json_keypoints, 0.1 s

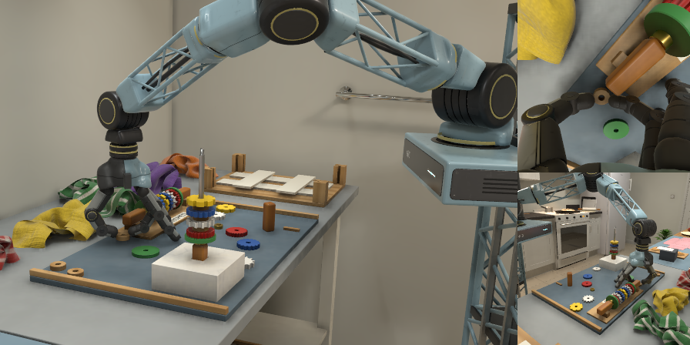R 801 24 808, 0 -1 -100, -94 -35 0, 21, tips 0 -27 158, 30 109 169, 0 18 160, -30 107 171. Camera 495 1294 1243, 1 -98 -22, -100 -2 4
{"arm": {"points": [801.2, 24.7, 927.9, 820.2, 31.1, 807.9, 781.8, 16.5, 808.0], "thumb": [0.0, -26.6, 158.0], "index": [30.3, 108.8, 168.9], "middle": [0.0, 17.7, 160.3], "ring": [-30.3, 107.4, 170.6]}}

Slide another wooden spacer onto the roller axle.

{"arm": {"points": [799.3, 26.1, 948.1, 811.4, 30.0, 828.0, 786.8, 20.4, 828.1], "thumb": [0.0, -22.9, 156.7], "index": [30.3, 102.0, 172.8], "middle": [0.0, 12.2, 158.3], "ring": [-30.3, 111.4, 167.8]}}
